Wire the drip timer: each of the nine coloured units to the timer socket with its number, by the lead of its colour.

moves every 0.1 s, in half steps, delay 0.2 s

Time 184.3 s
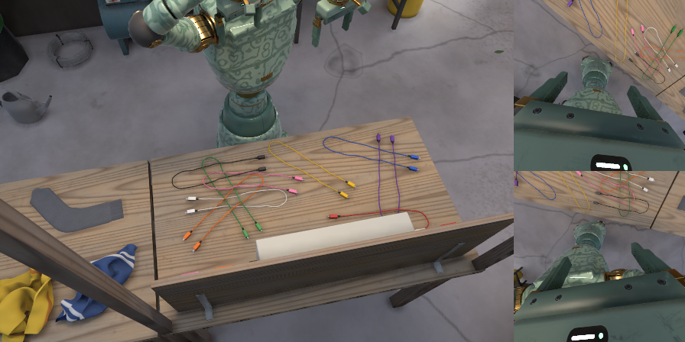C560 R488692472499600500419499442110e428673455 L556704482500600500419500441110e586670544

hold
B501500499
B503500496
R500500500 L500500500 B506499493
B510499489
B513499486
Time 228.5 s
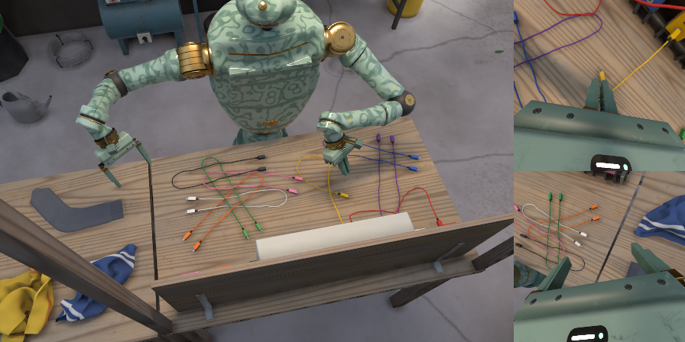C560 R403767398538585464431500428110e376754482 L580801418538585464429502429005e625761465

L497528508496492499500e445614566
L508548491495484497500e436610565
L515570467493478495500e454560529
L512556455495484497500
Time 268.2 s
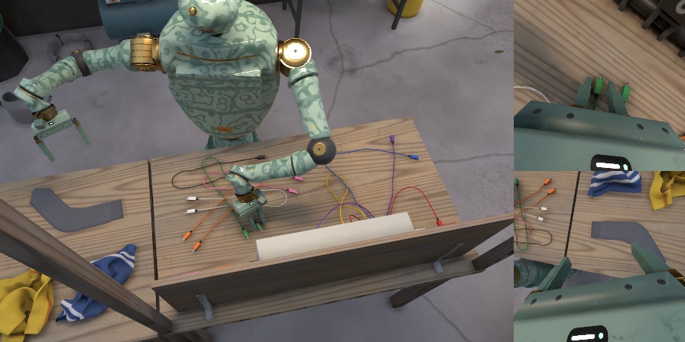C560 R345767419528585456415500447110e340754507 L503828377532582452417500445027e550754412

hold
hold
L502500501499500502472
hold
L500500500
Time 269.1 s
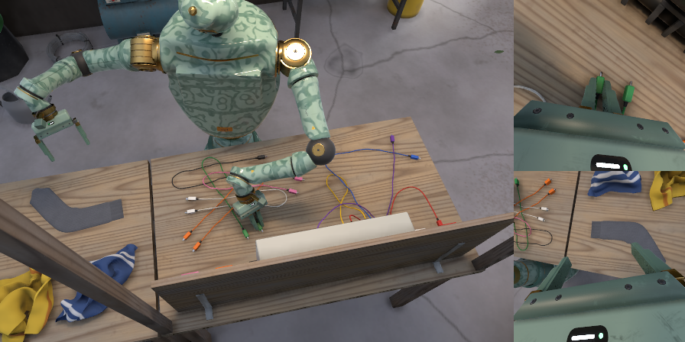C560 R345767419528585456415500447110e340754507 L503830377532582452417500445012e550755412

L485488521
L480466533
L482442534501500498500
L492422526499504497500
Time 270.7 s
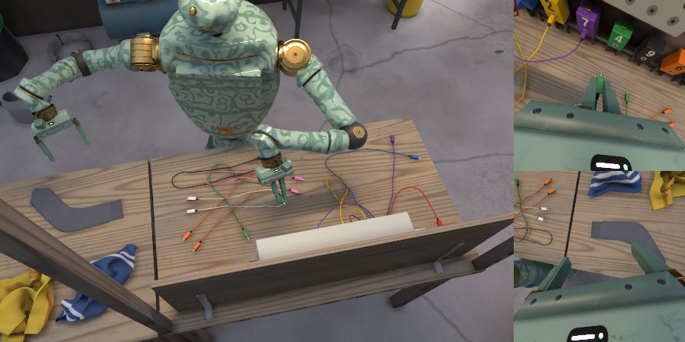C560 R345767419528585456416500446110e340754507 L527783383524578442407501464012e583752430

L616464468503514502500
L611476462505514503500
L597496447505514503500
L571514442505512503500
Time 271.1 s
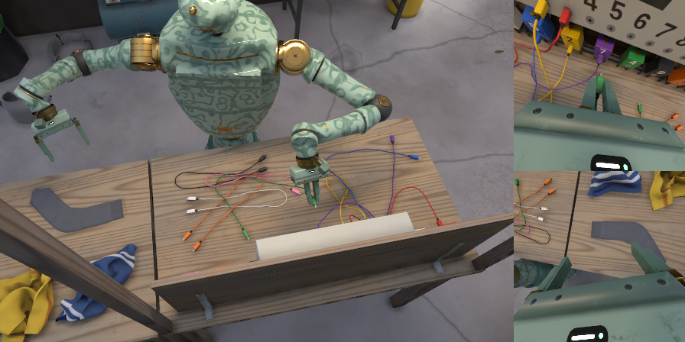C560 R345767419528585456416500447110e340754507 L549776377518580443404501472012e597744445

L538524451
L515522467500504500500
L502514482
L500506493
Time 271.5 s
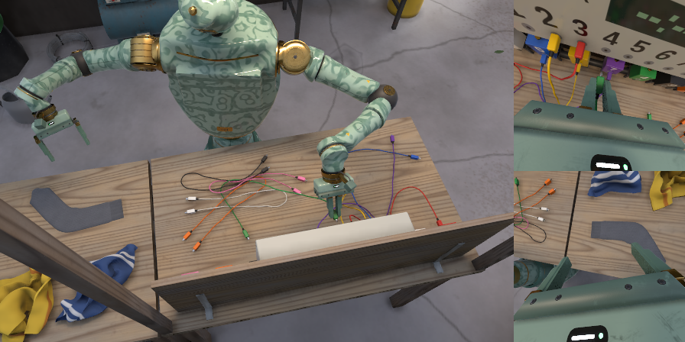C560 R345767419528585456415500447110e340754507 L562780366512582444402499478012e601740452

L499504497
L498502499
hold
hold
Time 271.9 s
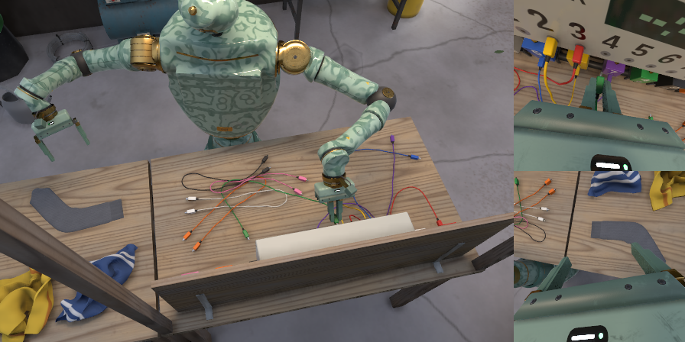C560 R345767419528585456415500447110e340754507 L562781364512582444402500479012e601742451

hold
hold
hold
L497500501
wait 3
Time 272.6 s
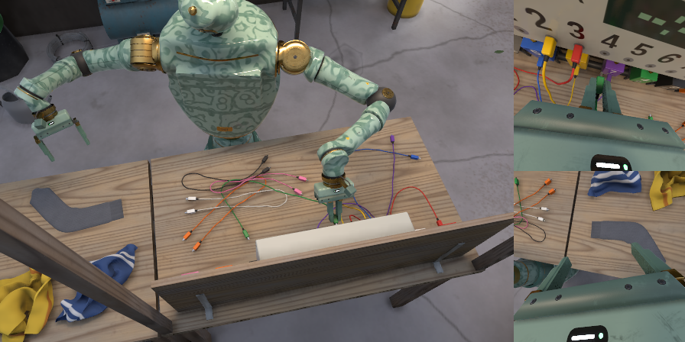C560 R345767419528585456415500447110e340754507 L561781364512582444402500479012e600742451

hold
L503496488
L507494476
L509492470
L509494470499500497500
L507498476
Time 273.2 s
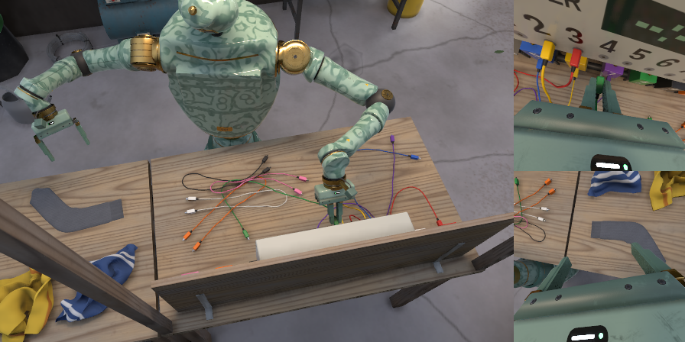C560 R345767419528585456415500447110e340754507 L562781361512582444402500479012e599743448

L506502480
L506500480
L505498479
L506498477
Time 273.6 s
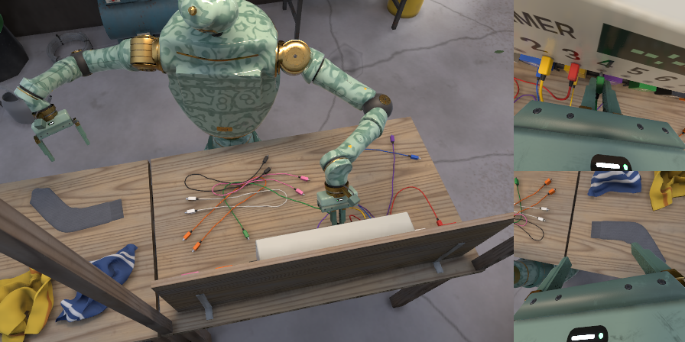C560 R345767419528585456415500447110e340754507 L564781356513582444402501479012e597744445

L506500473
L507500476
L504500483
L502500494
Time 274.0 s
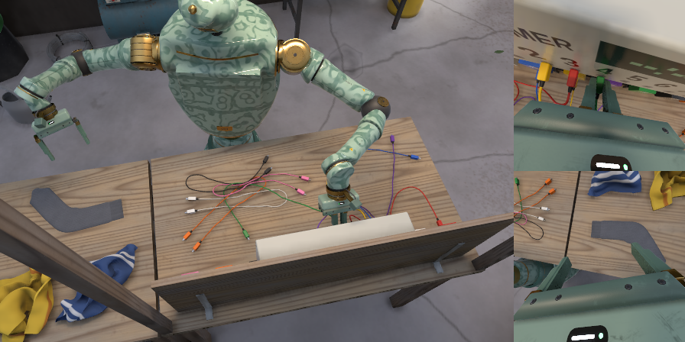C560 R345767420528585455416500446110e340754507 L564781354512583446402501479013e596745443

L501500503
L499500504
hold
L498498503
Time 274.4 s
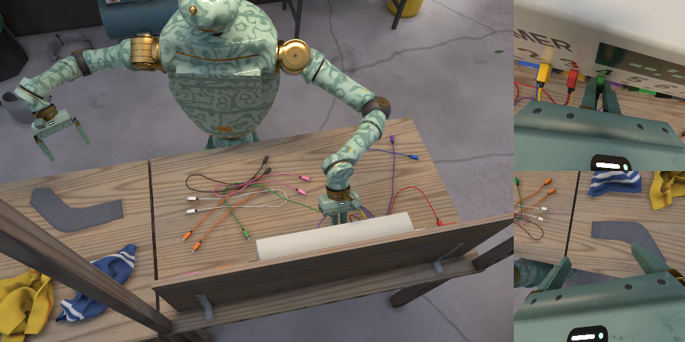C560 R345767419528585456415500447110e340754507 L564781354513582445402501479012e596745444

hold
hold
hold
L498498503500500500515
hold
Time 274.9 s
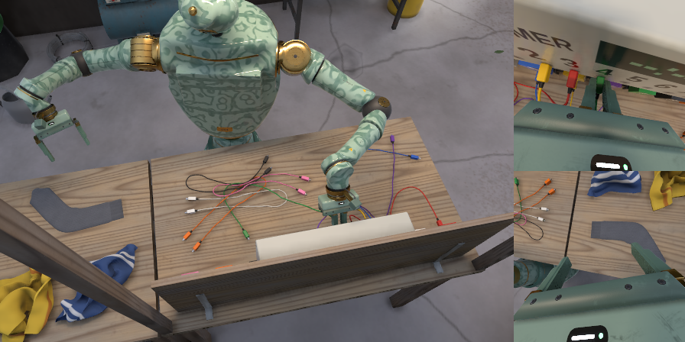C560 R345767419528585456415500447110e340754507 L564781354513582444402501479012e596745444

hold
L501500503
L501498503
L498484513
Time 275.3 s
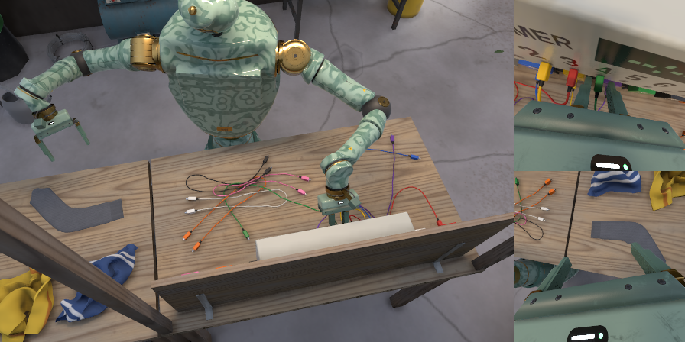C560 R345767419528585456415500447110e340753507 L564780354513582444402501479027e596745445

L494466527
L475450541499498502500
L451442544501494503500
L417452533502492501500
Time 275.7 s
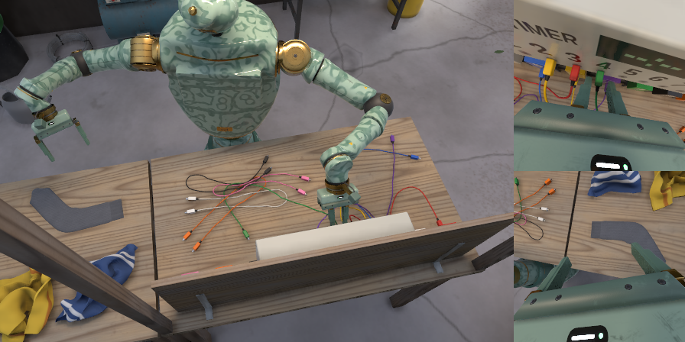C560 R345767419528585456415500447110e340754507 L563776358513582444402501479027e598743446

L391472518503490499506
L377486510502488501500
L378496509500488500500
L378514511500488500500
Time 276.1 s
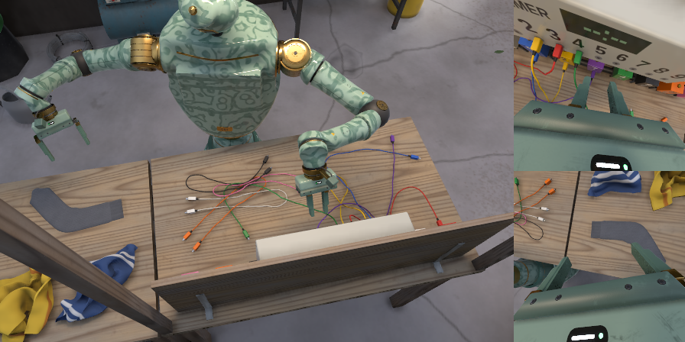C560 R345767419528585456415500447110e340753507 L541767364516582445404500471033e589742433

L381530511500488500500
L390548509502488501500
L397562509502490501500
L407574509499490502500
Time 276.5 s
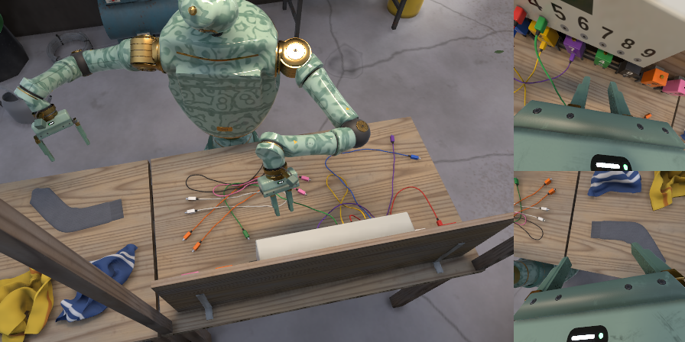C560 R345767419528585456415500447110e340753507 L516773366522582447407500463033e571744417

L414584509499488502500
L427596508501488503500
L439604507501490503500
L456610504499490502500
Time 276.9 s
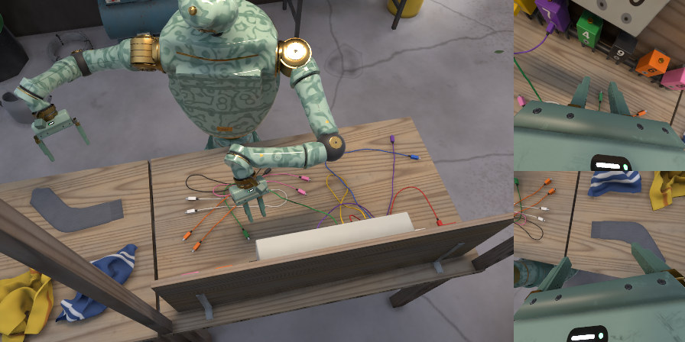C560 R345767419528585456415500447110e340753507 L499788368525582449410500456033e557749412

L469610503500490500500
L483586503
L493556503499496502500
L499532502
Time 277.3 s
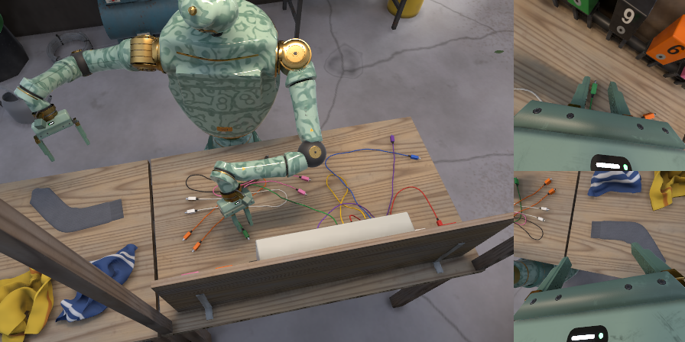C560 R345767419528585456415500447110e340753507 L490812369530582451414501449033e543763415

L500516500
hold
hold
L502500501
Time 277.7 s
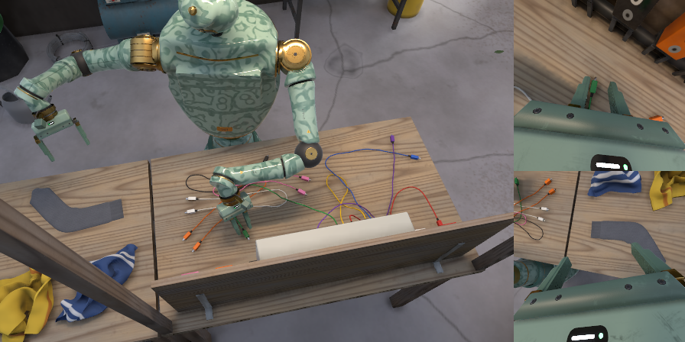C560 R345767419528585456415500447110e340753507 L489817369530582451414500448033e542765416

hold
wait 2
L504530505502502501494
L507560507
L507560507500502500500
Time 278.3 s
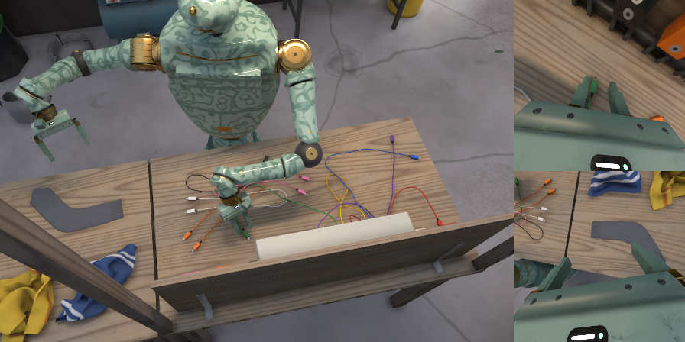C560 R345767419528585456415500447110e340753507 L490819369529582451414500449027e542766416

L502542504
L501522503
L501512503
hold
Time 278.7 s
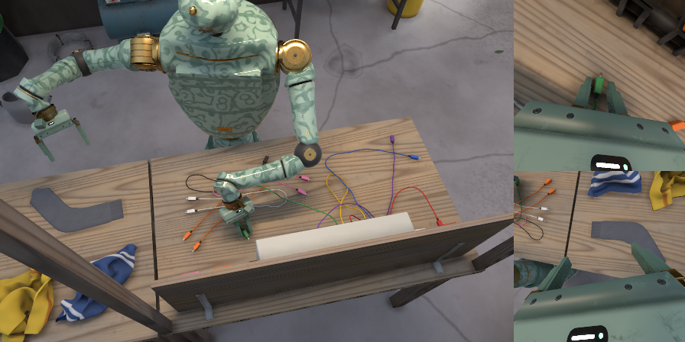C560 R345767419528585456415500447110e340754507 L491829370529582451414500449027e542770419

L500502500
L500500500500502500472
hold
L500498500500500500500
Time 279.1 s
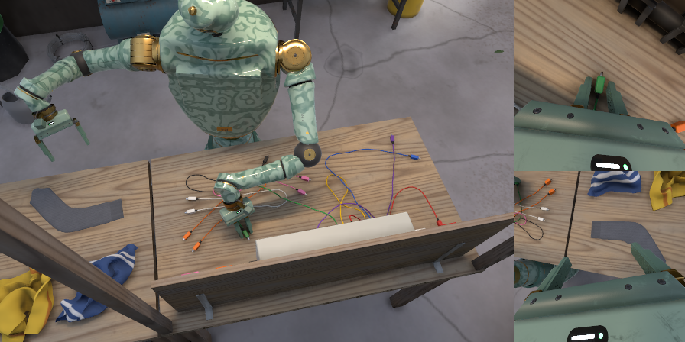C560 R345767419528585456415500447110e340754507 L491830370528582451414500450027e542770419

hold
hold
hold
L496480509
L493456517
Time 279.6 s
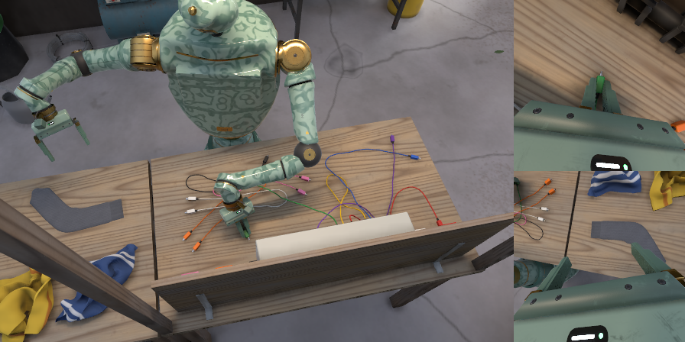C560 R345767419528585456415500447110e340754507 L491830370528582451414500450012e542770419

L495426518500502500500e511480488
L497402515500504500500e515468481
L508388506501506498500e522458479
L521382497501508498500e529450476
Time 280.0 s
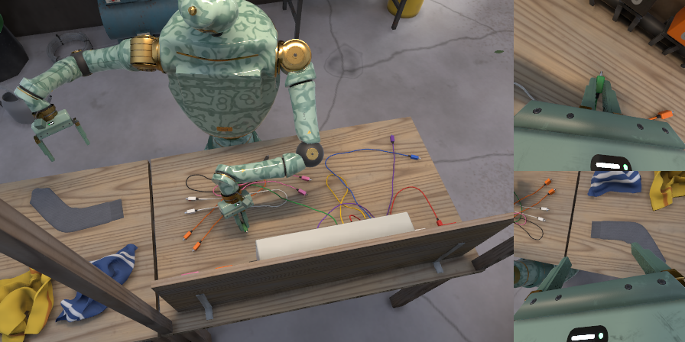C560 R345767419528585456416500447110e340754507 L489815373527582450413499452012e545766417

L534382492501510498500
L545386487501510498500
L561396481498510499500
L576410477498510499500
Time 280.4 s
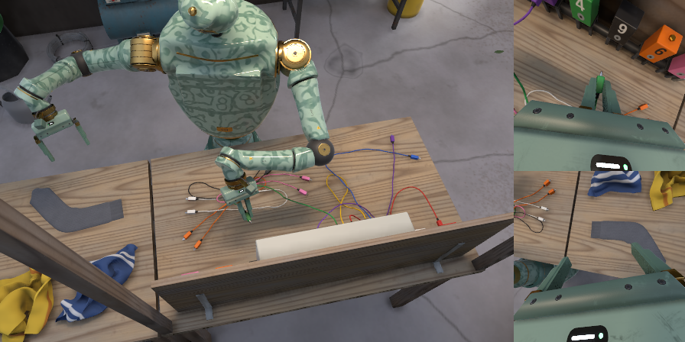C560 R345767419528585456416500447110e340754507 L495791372523582448409500458012e553755413

L590430474500512500500
L593458474500514500500
L572520479498512499500
L546580486498512499500
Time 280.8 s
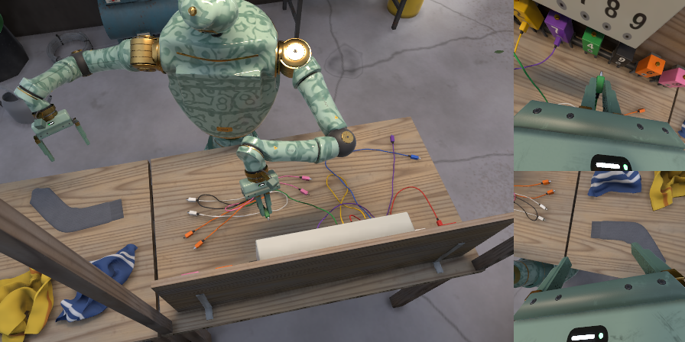C560 R345767419528585456416500446110e340754507 L513776367518582446406499467012e570748418

L524612490498512499500
L515616489498510499500
L512610479500508500500
L511600469500508500500
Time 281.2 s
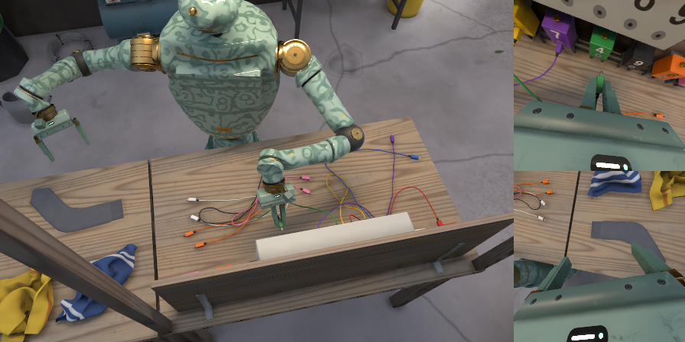C560 R345767419528585456415500447110e340754507 L520793364515582445404500474012e575756425

L510570468
L508542471499504502500
L502520479
L501510488
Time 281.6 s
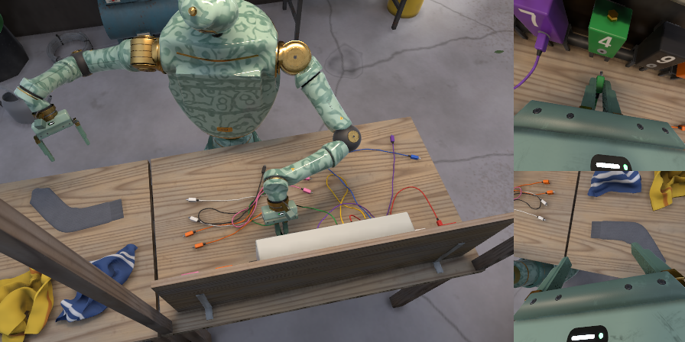C560 R345767419528585456415500447110e340754507 L523812357512582444402500478012e574764430

hold
hold
L500500500
hold
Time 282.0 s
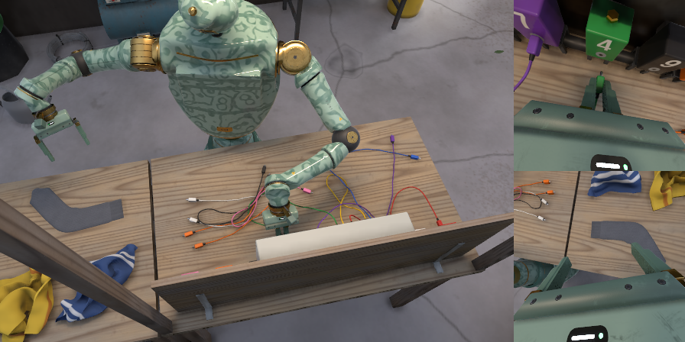C560 R345767419528585456415500447110e340754507 L523814356512582444402500479012e574764429

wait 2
L506498492
L512496482
L516494477
L513496477498502499500
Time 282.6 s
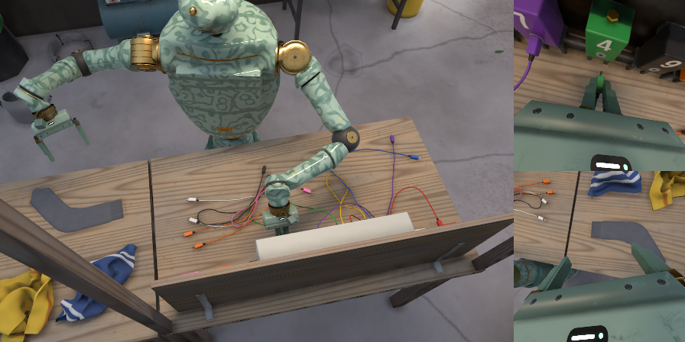C560 R345767419528585456415500447110e340754507 L523814355512582444402500479012e574764429

L509500480
L506504480
L506502480
L505498479
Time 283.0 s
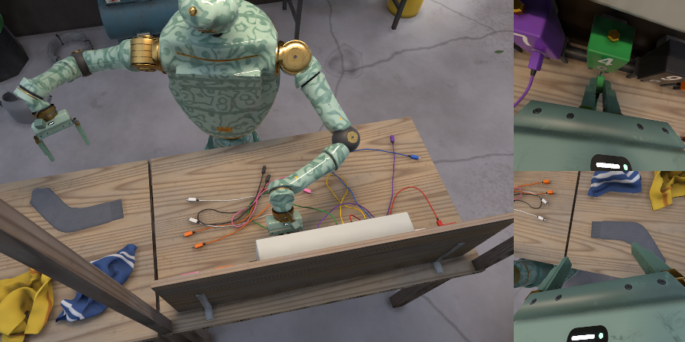C560 R345767419528585456415500447110e340754507 L526813350512582444402500479012e573763428

L507500476
L506500473
L505500479
L505500482
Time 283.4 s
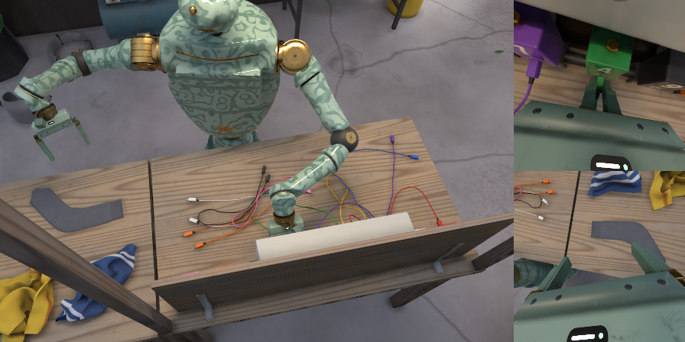C560 R345767420528585456416500446110e340754507 L527813347511582445402500480013e572762427

L503500492
L502500501
L501500503
hold
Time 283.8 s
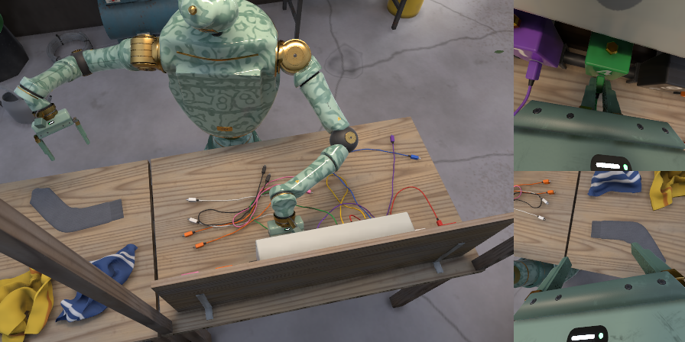C560 R345767419528585456415500447110e340754507 L527813347512582445402500480012e572763427

L499500502
hold
hold
L499500502500500500515
hold
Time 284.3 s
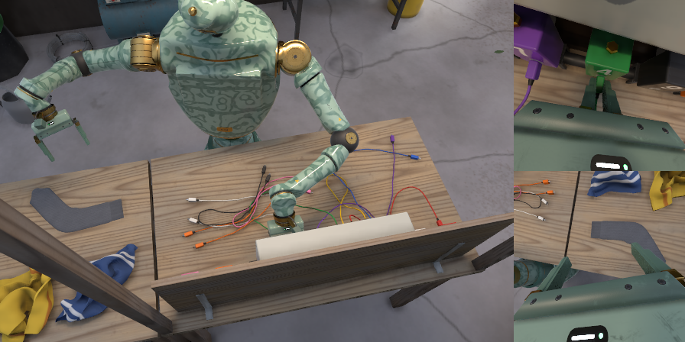C560 R345767419528585456415500447110e340754507 L527813347512582443402500479012e572763427

hold
hold
L500490507
L496474519
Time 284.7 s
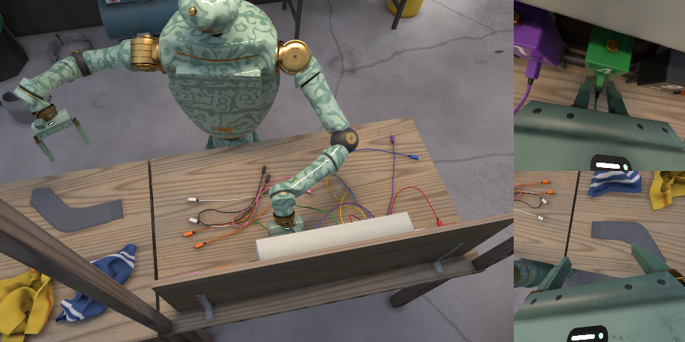C560 R345767419528585456415500447110e340754507 L526814347512582443402500479027e572763427

L492454536
L491438549e524478504
L487430561e524474504
L485430575503498499500
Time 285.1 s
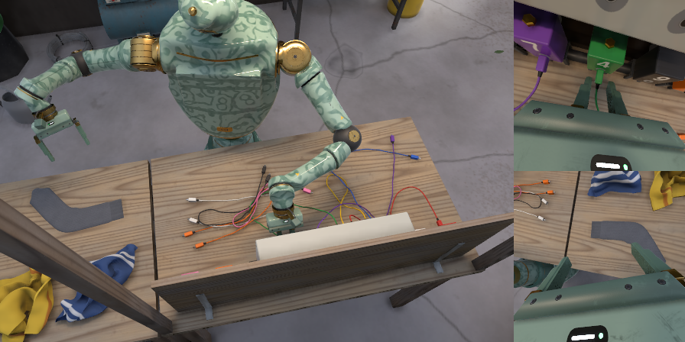C560 R345767419528585456416500447110e340754507 L525805354512581443402500480027e576760429

L480428576503504499506
L471422570501514498500
L460414548500526500500
L442410514502542501500
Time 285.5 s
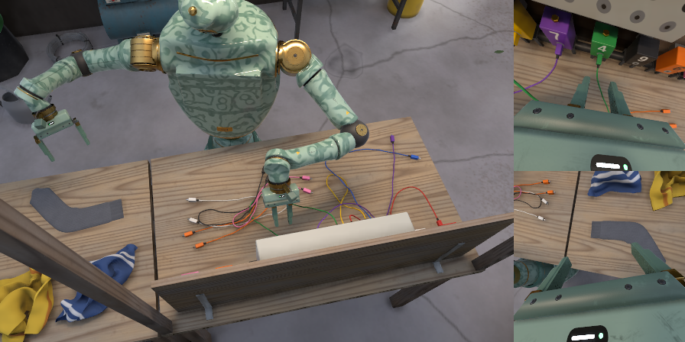C560 R345767419528585456416500447110e340754507 L520789369509582443401500484033e580755429

L420430489503552499500
L398464479500554500500
L388502477500552500500
L386526475500548500500
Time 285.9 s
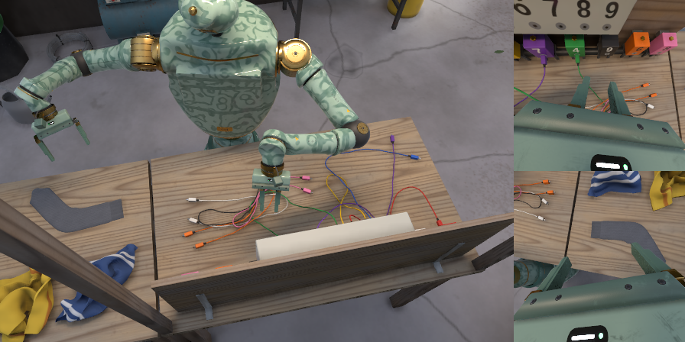C560 R345767419528585456415500447110e340754507 L507775370493582443401500513033e578750425

L388542477499546502500
L391550479499544502500
L394554478499544502500
L395556479499544502500
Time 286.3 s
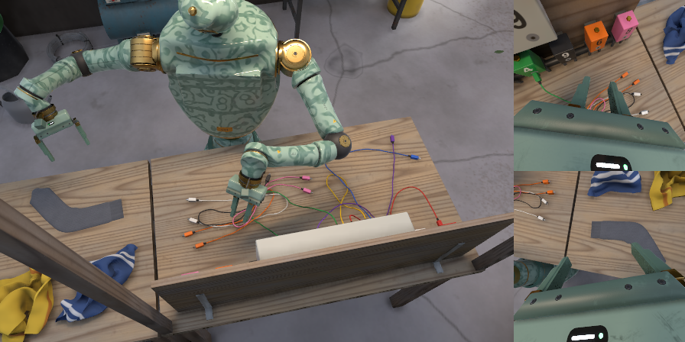C560 R345767419528585456415500447110e340754507 L480783364472582451413500550033e560758417

L400564480499544502500
L404574481497544501500
L419584484497546501500
L436596488499546502500
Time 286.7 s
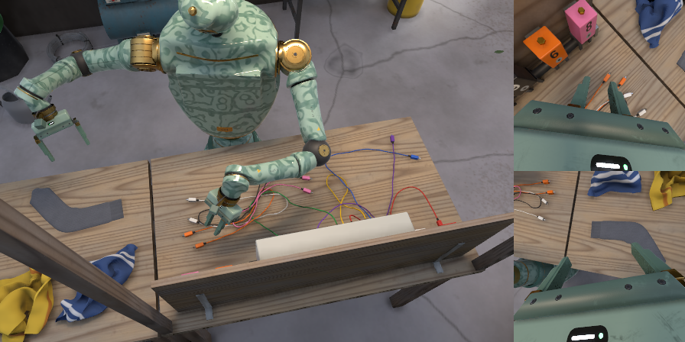C560 R345767419528585456415500447110e340754507 L461794360459582461431499572033e548762415

L460590492499538502500
L481570496497526501500
L496544499498514499500
L500524500500506500500
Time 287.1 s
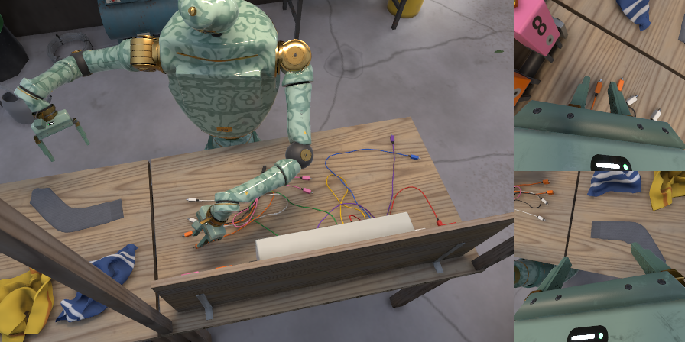C560 R345767419528585456415500447110e340754507 L449814358448582476458500591033e533768416

L500512500
hold
L502502501500500500500
hold
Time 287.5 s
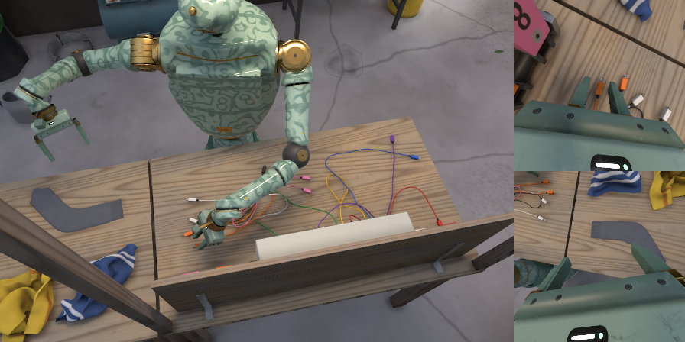C560 R345767419528585456415500447110e340754507 L449817357447582478461499592033e532768416

hold
hold
L499530509498504499494
L499560516498508499500
L501560513
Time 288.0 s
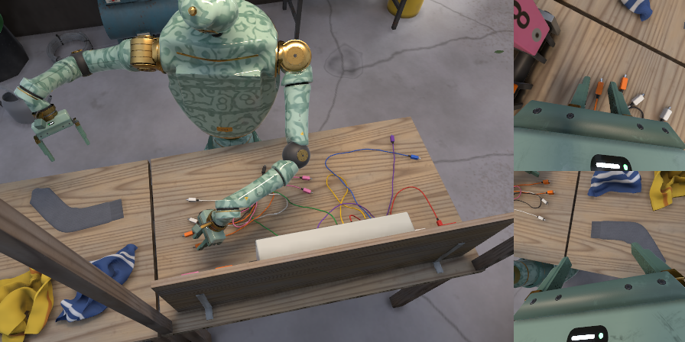C560 R345767419528585456415500447110e340754507 L449818358447582478461500592033e532769417

L502542504
L501524503
L499512502
L500504500
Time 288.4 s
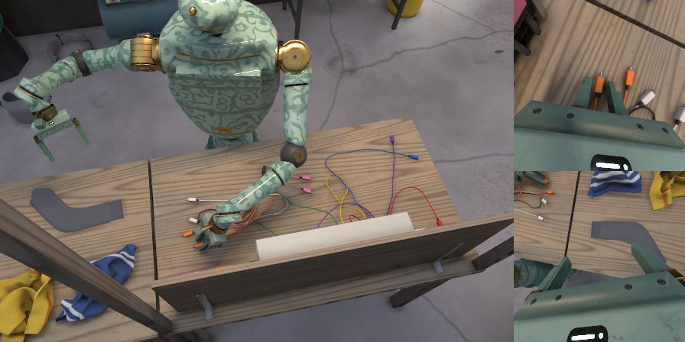C560 R345767419528585456415500447110e340754507 L449829360447582479464500593027e530773419

hold
hold
L502500501500500500472
hold
hold
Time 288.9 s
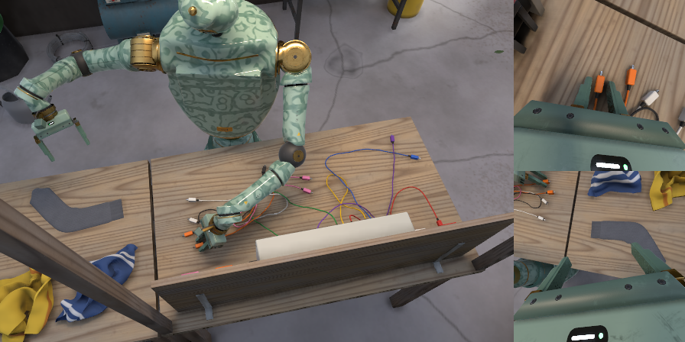C560 R345767419528585456415500447110e340754507 L449830360447582479464500593027e530773420

hold
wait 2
L509480501
L518456505
L528426509500492500500
